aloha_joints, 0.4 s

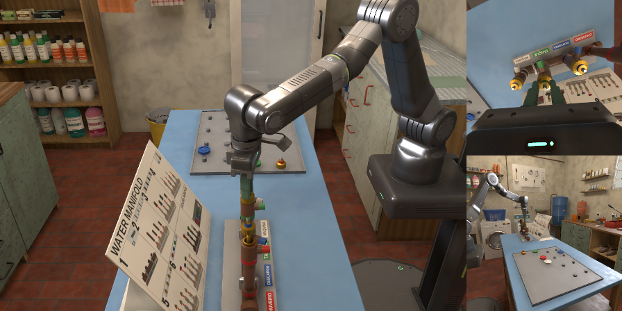R joints -34 45 61 0 75 -132, 594 287 209, 0 -1 -100, 24 97 -1, 23. Torso joints 496. Base. Camera 602 1077 791, 2 -85 -52, -100 -1 -3
[-0.602, 0.782, 1.058, -0.004, 1.305, -2.296, 0.21, 0.496, 0.000, 0.000, 0.000]

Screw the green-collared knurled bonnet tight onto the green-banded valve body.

[-0.603, 0.791, 1.070, -0.004, 1.281, -2.022, 0.21, 0.496, 0.000, 0.000, 0.000]
